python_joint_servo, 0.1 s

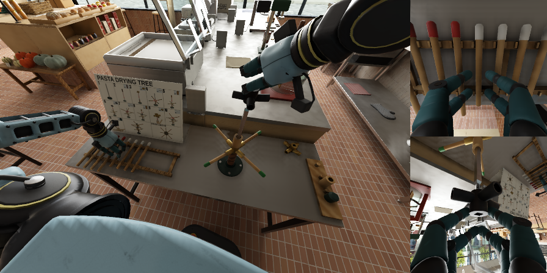R joints 136 32 -102 111 104 -53 -50, 456 42 1196, 50 49 -72, -70 71 0, 25, tips 18 -21 130, 19 21 130, -19 5 127, -19 -6 127. L joints 57 107 -86 106 -88 61 -83, 292 544 827, 0 0 -100, 14 -99 0, 21, tips 19 19 131, 19 -18 131, -19 -19 131, -19 19 131. Torso joints 676. Base. Camera 123 31 1370, 58 23 -78, 37 -93 0
right.servo_j([2.374, 0.551, -1.774, 1.938, 1.822, -0.924, -0.878])
right.gripper.move(0.025)
right.move_thumb(0.018, -0.021, 0.130)
right.move_index(0.019, 0.021, 0.130)
right.move_middle(-0.019, 0.005, 0.127)
right.move_ring(-0.019, -0.006, 0.127)
left.servo_j([0.992, 1.875, -1.499, 1.849, -1.538, 1.057, -1.454])
left.gripper.move(0.021)
left.move_thumb(0.019, 0.019, 0.131)
left.move_index(0.019, -0.018, 0.131)
left.move_middle(-0.019, -0.019, 0.131)
left.move_ring(-0.019, 0.019, 0.131)
torso.move(0.676)
base.move(0.000, 0.000, 0.000)

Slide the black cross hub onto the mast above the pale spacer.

right.servo_j([2.373, 0.553, -1.786, 1.952, 1.802, -0.912, -0.843])
right.gripper.move(0.010)
right.move_thumb(0.018, -0.005, 0.124)
right.move_index(0.019, -0.003, 0.121)
right.move_middle(-0.019, -0.008, 0.120)
right.move_ring(-0.019, 0.008, 0.120)
left.move_index(0.019, -0.019, 0.131)
left.move_middle(-0.019, -0.018, 0.131)
